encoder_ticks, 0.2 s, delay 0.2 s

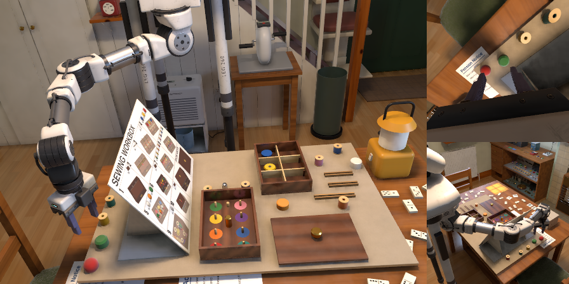R joints 59 87 -94 74 88 -86 -48, 811 -226 137, -1 0 -100, -89 45 1, 54. Torso joints 681. Base. Camera 1460 164 789, -83 -5 -56, 0 100 -9
2714,3038,979,2887,3054,1073,1506,54,681,0,0,2048

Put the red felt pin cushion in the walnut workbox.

2599,2983,972,2686,3024,1118,1490,54,684,0,0,2048
